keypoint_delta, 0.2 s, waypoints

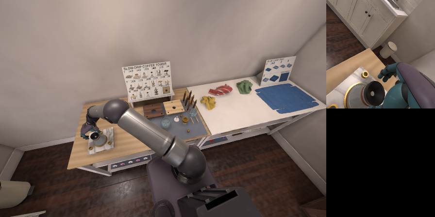R -518 766 329, 0 100 1, -87 1 -49, 64, tips 15 7 125, 24 86 126, 6 86 125, -10 40 66, -22 39 59. Base. Camera 919, 0 80 60, 100 0 0

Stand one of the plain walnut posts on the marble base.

R522487509480500487519499514t500512500i500487500m500487500r500500500l500500499 B500500500
